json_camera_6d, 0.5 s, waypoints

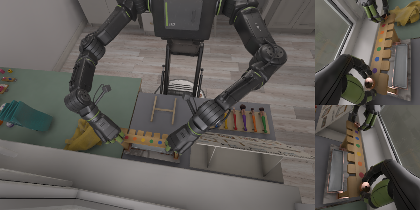R -168 126 702, 8 49 87, 74 55 -38, 19, tips 14 30 124, 24 63 125, 6 64 125, -10 40 64, -21 39 58. L 78 154 662, 9 48 87, 88 -45 15, 34, tips 15 -22 125, 24 -71 126, 6 -71 125, -10 -40 61, -22 -40 56. Base. Camera 871, -8 -49 -87
{"right": {"position": [-0.168, 0.126, 0.702], "rotation": [0.665, -0.676, 0.318, 0.743, 0.553, -0.377], "gripper": 0.019, "thumb": [0.014, 0.030, 0.124], "index": [0.024, 0.063, 0.125], "middle": [0.006, 0.064, 0.125], "ring": [-0.010, 0.040, 0.064], "little": [-0.021, 0.039, 0.058]}, "left": {"position": [0.078, 0.154, 0.662], "rotation": [-0.463, -0.753, 0.468, 0.882, -0.446, 0.155], "gripper": 0.034, "thumb": [0.015, -0.022, 0.125], "index": [0.024, -0.071, 0.126], "middle": [0.006, -0.071, 0.125], "ring": [-0.010, -0.040, 0.061], "little": [-0.022, -0.040, 0.056]}, "base": [0.000, 0.000, 0.000]}

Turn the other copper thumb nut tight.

{"right": {"position": [-0.167, 0.125, 0.702], "rotation": [0.975, -0.219, 0.026, 0.203, 0.844, -0.497], "gripper": 0.003, "thumb": [0.018, 0.058, 0.114], "index": [0.022, 0.048, 0.120], "middle": [0.006, 0.050, 0.119], "ring": [-0.010, 0.040, 0.059], "little": [-0.020, 0.040, 0.054]}, "left": {"position": [0.077, 0.154, 0.662], "rotation": [-0.959, -0.198, 0.204, 0.271, -0.855, 0.443], "gripper": 0.033, "thumb": [0.015, -0.023, 0.125], "index": [0.024, -0.072, 0.126], "middle": [0.006, -0.072, 0.126], "ring": [-0.010, -0.040, 0.065], "little": [-0.022, -0.040, 0.059]}, "base": [0.000, 0.000, 0.000]}
